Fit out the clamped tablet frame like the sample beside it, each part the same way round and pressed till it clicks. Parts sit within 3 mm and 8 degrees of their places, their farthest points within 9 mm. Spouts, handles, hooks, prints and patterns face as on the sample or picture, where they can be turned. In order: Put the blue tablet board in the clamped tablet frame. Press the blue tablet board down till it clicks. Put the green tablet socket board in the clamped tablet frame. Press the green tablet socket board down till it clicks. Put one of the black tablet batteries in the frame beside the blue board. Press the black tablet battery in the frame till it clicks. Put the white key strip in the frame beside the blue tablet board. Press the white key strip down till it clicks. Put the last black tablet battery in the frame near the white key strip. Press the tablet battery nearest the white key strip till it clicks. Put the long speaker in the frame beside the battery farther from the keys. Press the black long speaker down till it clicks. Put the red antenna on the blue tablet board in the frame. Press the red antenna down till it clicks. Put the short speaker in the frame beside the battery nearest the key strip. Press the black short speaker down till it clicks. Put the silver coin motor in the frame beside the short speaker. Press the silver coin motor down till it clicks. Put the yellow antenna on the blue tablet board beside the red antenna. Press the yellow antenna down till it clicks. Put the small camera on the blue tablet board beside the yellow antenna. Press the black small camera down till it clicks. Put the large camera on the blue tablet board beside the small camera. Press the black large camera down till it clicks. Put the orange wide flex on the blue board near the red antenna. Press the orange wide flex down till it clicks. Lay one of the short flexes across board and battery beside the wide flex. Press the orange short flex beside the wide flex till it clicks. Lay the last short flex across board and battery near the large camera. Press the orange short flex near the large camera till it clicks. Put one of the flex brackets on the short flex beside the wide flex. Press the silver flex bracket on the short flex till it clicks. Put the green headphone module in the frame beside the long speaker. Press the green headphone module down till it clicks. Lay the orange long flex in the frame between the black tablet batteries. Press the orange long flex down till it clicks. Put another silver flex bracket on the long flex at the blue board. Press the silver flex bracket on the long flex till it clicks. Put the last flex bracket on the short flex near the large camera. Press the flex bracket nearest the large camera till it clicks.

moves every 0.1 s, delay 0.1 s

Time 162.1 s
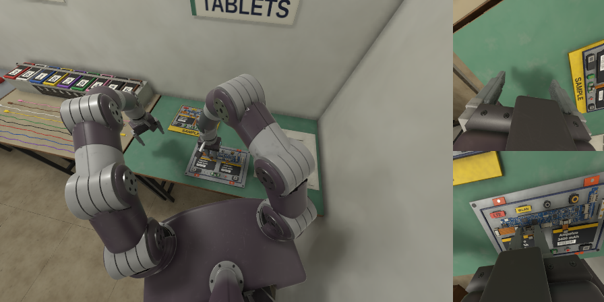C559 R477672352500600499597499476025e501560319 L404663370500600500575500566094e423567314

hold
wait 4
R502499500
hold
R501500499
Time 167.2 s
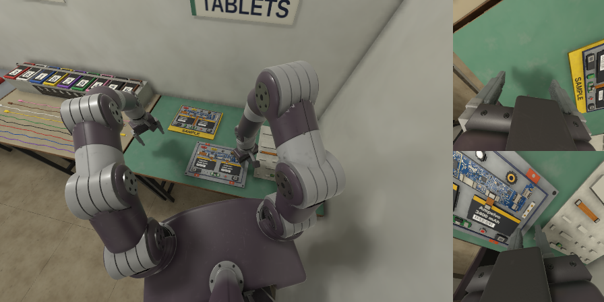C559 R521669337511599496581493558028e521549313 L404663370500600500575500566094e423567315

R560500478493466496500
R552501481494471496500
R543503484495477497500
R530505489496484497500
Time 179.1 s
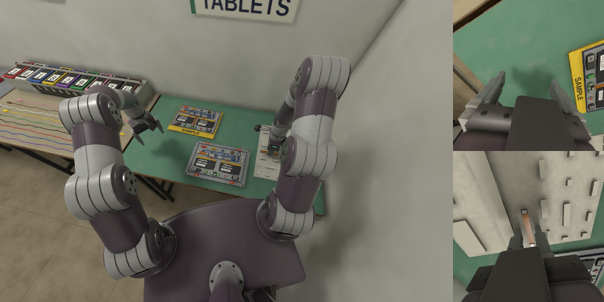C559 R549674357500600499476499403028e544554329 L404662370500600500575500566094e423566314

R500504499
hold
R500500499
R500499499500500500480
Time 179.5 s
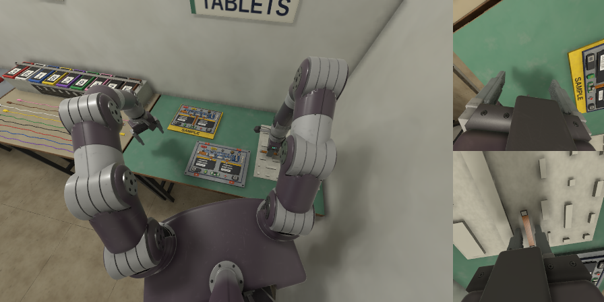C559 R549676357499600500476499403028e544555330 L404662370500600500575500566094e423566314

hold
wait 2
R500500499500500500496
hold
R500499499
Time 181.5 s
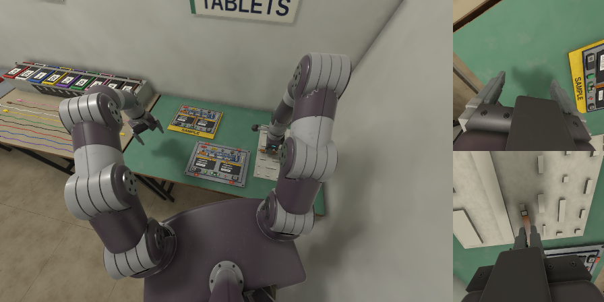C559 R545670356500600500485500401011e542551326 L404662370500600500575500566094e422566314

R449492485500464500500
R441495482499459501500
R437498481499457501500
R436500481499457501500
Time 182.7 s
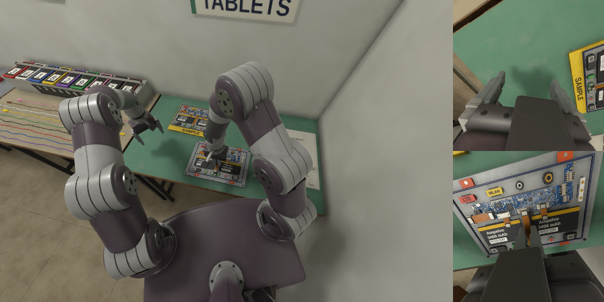C559 R485671339501600499597499475011e503551315 L404662370500600500575500566094e423566314

hold
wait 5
R501500500
hold
hold
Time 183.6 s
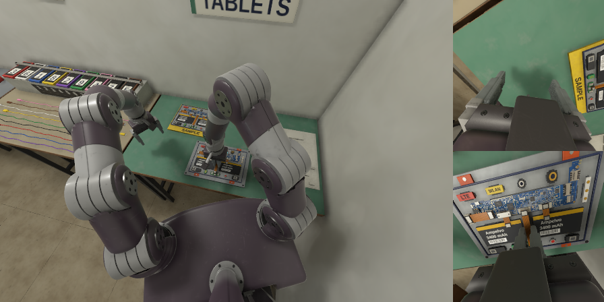C559 R485672339501600499597499476011e502552316 L404662370500600500575500566094e423566314

R501499499
hold
R501500499
R502502500500500501500
R502504500
R501504499
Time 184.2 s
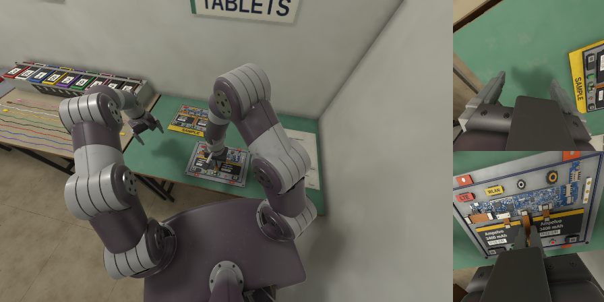C559 R485673340500600499597500476011e502553316 L404662370500600500575500566094e423566314

R500502499500500500510
R500500499500499500505
hold
R501499499500500500500
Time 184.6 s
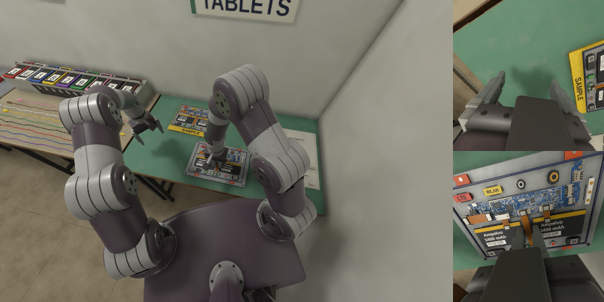C559 R485674340500600499597500477016e502553317 L404662370500600500575500566094e423566314

R501498499
R501495500
R501494500
R500496500
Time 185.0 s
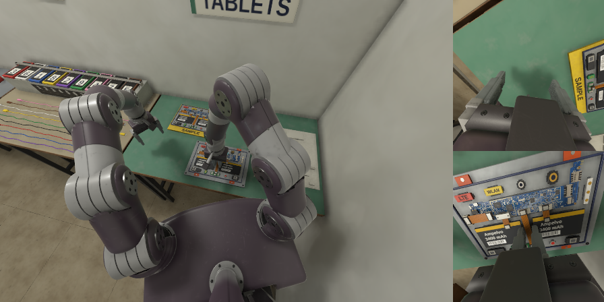C559 R485672340500600499597500476016e502553317 L404662370500600500575500566094e423566314

hold
hold
hold
R501499499500500500484
hold
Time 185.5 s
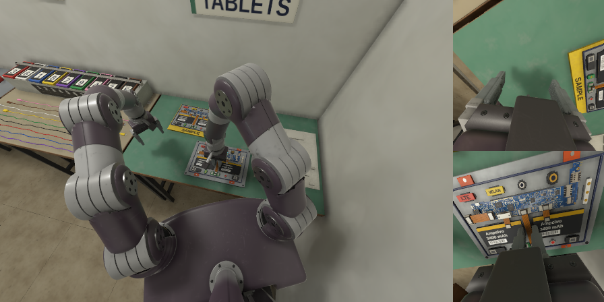C559 R485672340500600499597500476016e503552316 L404662370500600500575500566094e423566314

hold
hold
R501502499
R501507499
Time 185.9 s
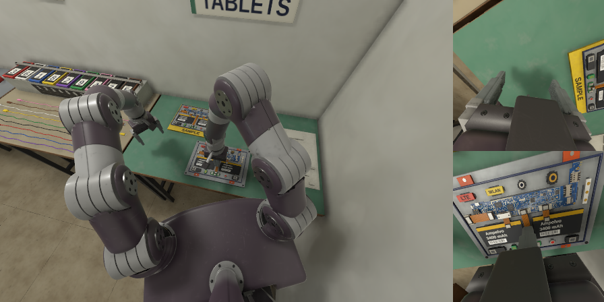C559 R485672340500600499597500476000e503552316 L404662370500600500575500566094e423566314

R502510498
R503511498
R503513497
hold
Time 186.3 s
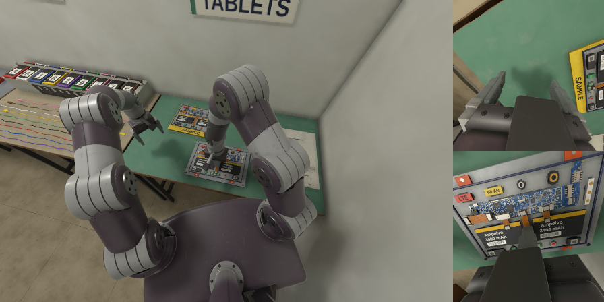C558 R485674341500600501597501476000e502554318 L404662370500600500575500566094e423566315

hold
hold
hold
R502508498
R502504498
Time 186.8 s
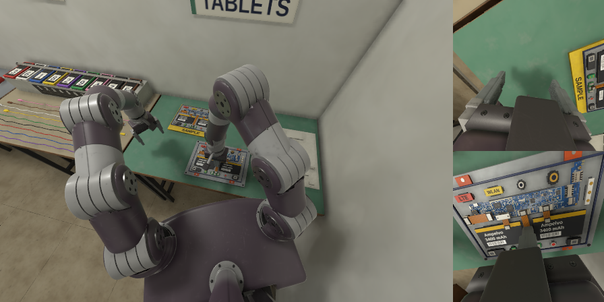C558 R485674341499600501597501476000e502553318 L404662370500600500575500566094e423566315

R501498499
R501494499499500500528
R501491499
R501491498
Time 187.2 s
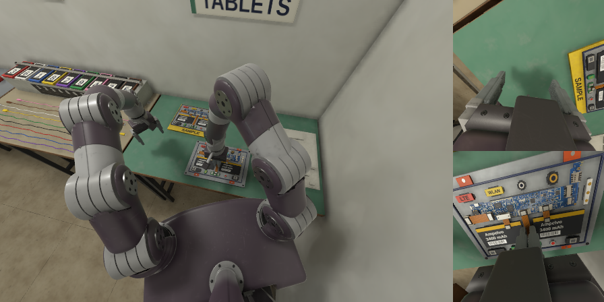C559 R485672340500600499597500476022e503553316 L404662370500600500575500566094e423566314

hold
hold
hold
hold
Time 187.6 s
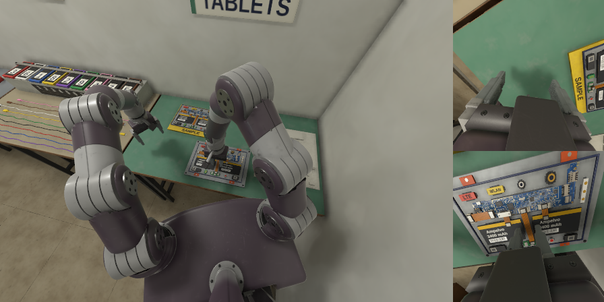C559 R485670340500600499597500476028e503551315 L404662370500600500575500566094e423566314

hold
R501503500500500500494
R500507500
R500508500
R500505499
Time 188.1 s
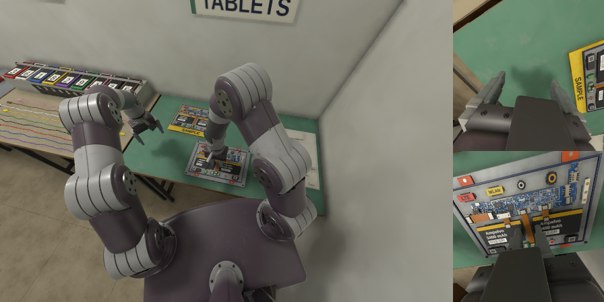C559 R485672340500600499597500476028e503553317 L404662370500600500575500566094e423566314

R501503499
hold
hold
R501500499500501500489
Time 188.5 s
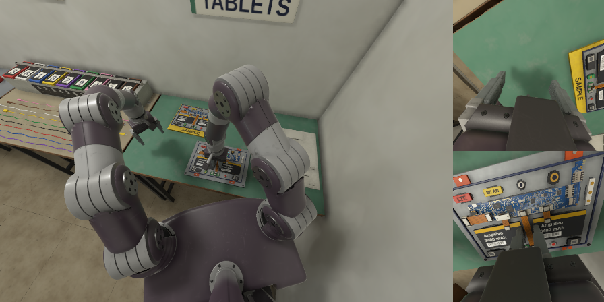C559 R485674340500600499597500476022e502554317 L404662370500600500575500566094e423566314

hold
hold
hold
R501499499500499500500
R501499499500499500505
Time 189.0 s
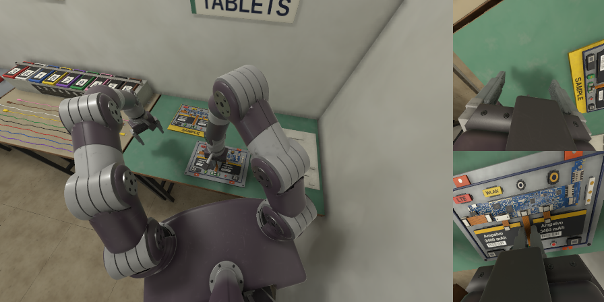C559 R485674340500600499597500475012e502554317 L404662370500600500575500566094e423566314

hold
hold
hold
hold
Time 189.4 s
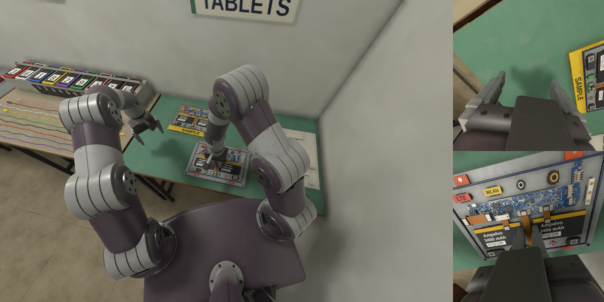C559 R485674340500600499597500476017e502554317 L404662370500600500575500566094e423566314

R500497499
R500495499
R500495500
hold
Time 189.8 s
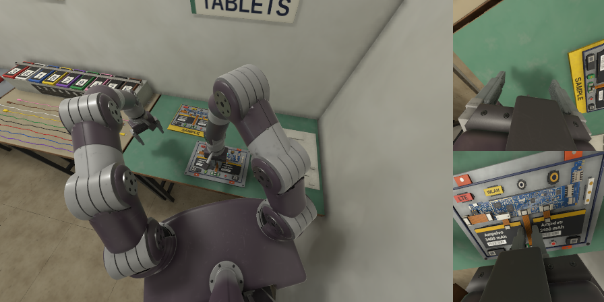C559 R485673340500600499597500476017e502553317 L404662370500600500575500566094e423566314

hold
hold
R500499499500500500483
hold
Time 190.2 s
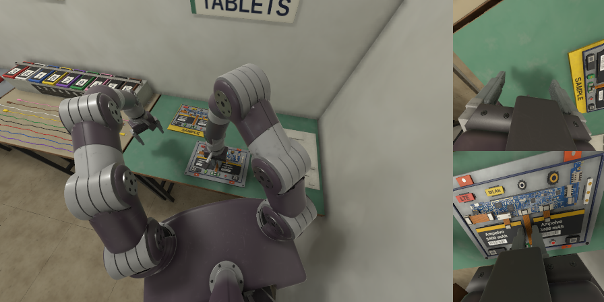C559 R485672340500600499597500476014e502553317 L404662370500600500575500566094e423566314

hold
hold
R502502499
R502506499
R502509498
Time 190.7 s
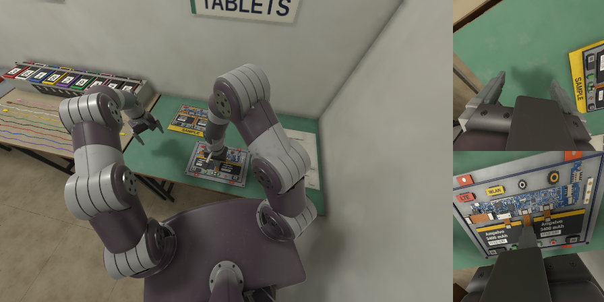C559 R485673340500600499597500476000e502553317 L404662370500600500575500566094e423566314

R502510498
R503511497
hold
R503511497
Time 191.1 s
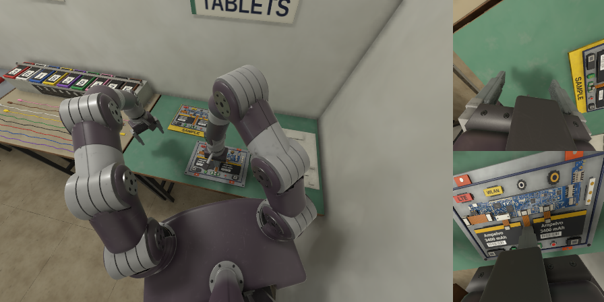C558 R485674341500600500597500476000e502554318 L404662370500600500575500566094e423566315

hold
hold
R502507498
R501502498
R501497499
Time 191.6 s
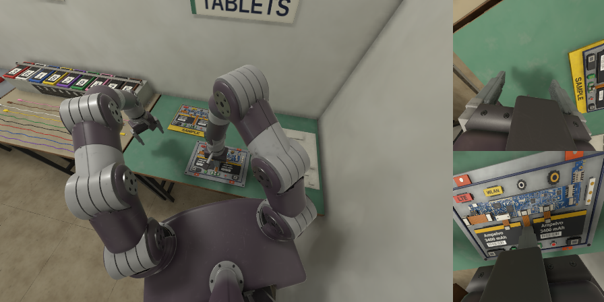C559 R485674340500600499597500476000e502554318 L404662370500600500575500566094e423566315

R501492499500501500526
R504488499501502500500
R509486499501504500500
R516488500500509500500
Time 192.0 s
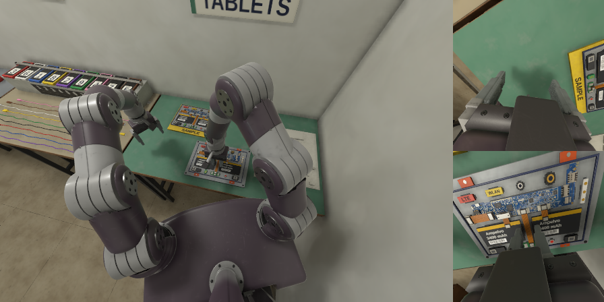C559 R486670340500600500597500474026e503552316 L404662370500600500575500566094e423566314

R523491501500513500500
R533494501500518500500e518491505 Le500502501
R541497502500522500500
R549499502500527500500
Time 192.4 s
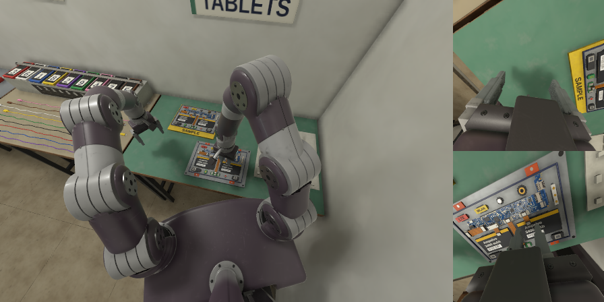C559 R497668340499600500589500454026e510548315 L404662370500600500575500566094e423567314

R556500502500531499500
R561499503500533499500
R562499503500534499500
R562500502500534499500
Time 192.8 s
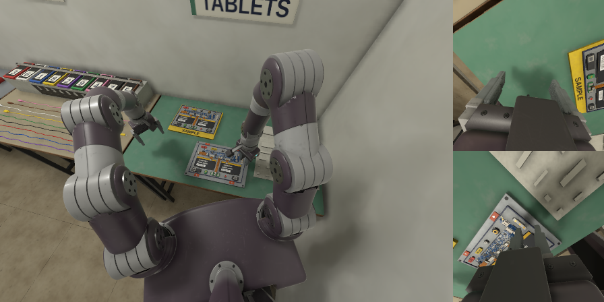C559 R520668342499600499560500420026e523546318 L404663370500600500575500566094e423567314

R563500502500534499500
R563500502500534499500
R563499503500535499500
R563499503500535498500
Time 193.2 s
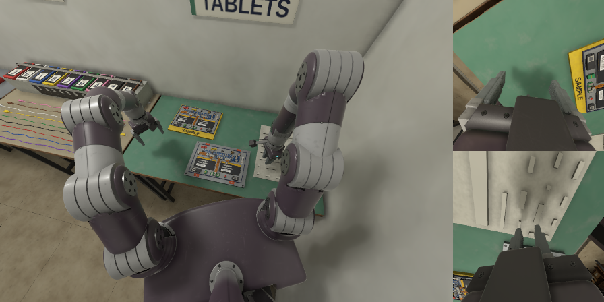C559 R546668343498600499514500401026e540546319 L404663370500600500575500566094e423567314

R563500502500534498500
R562500502500533499500
R560500502500532499500
R553500501499529498500
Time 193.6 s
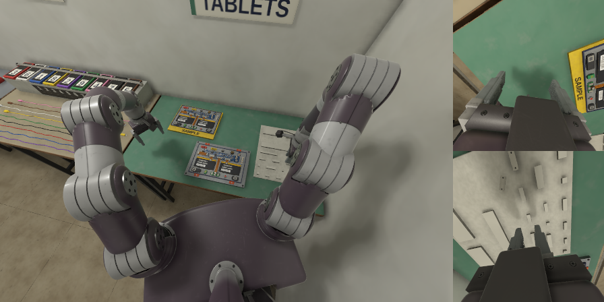C559 R571668344498600500466499406026e556548318 L404663370500600500575500566094e422567314

R546501501499526498500
R536503501500521499500
R529506501500516499500
R520508501500510499500
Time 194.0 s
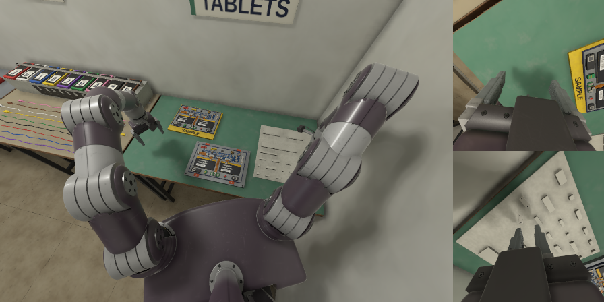C559 R589669345498600500435499424026e567552317 L404663370500600500575500566094e422567314

R512508500500506499500
R505507499500503499500
R501505499
R499503499
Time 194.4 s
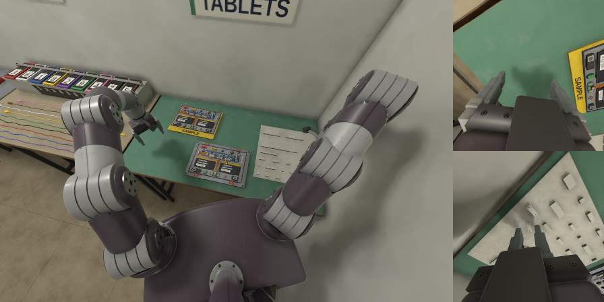C559 R593673345499600499429499429026e571556318 L404663370500600500575500566094e422567314

hold
hold
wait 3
R498499499
hold
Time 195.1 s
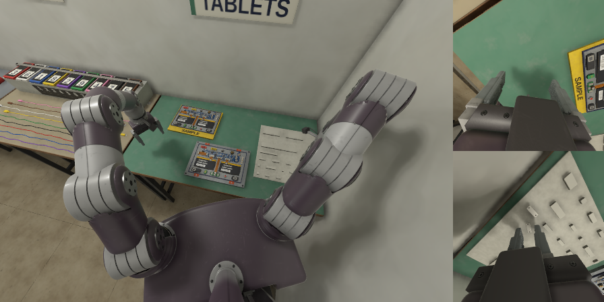C559 R593673345499600499429499429026e571557319 L404663370500600500575500566094e422567314

hold
hold
R500506499
R500512499
